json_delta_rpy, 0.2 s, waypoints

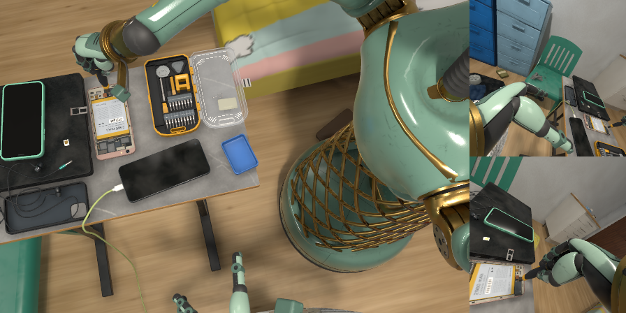R 543 -238 112, 9 -5 -99, 78 -62 10, 5, tips 12 31 104, 20 49 105, 5 47 105. L 425 166 212, 19 -87 -45, -88 -35 32, 81, tips 13 10 103, 18 -89 104, 3 -89 105. Camera 398 200 853, -7 -29 -95, -97 22 0

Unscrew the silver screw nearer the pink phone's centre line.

{"right": {"position": {"x": -0.6, "y": -0.4, "z": -1.9}, "rotation": {"roll": -0.5, "pitch": 0.2, "yaw": 14.4}, "grip": 0.00, "thumb": {"thumb_x": 2.0, "thumb_y": 9.0, "thumb_z": -3.0}, "index": {"index_x": -2.0, "index_y": -7.0, "index_z": -3.0}, "middle": {"middle_x": -0.1, "middle_y": -3.8, "middle_z": -1.8}}, "left": {"position": {"x": 0.2, "y": 0.0, "z": -0.1}}}
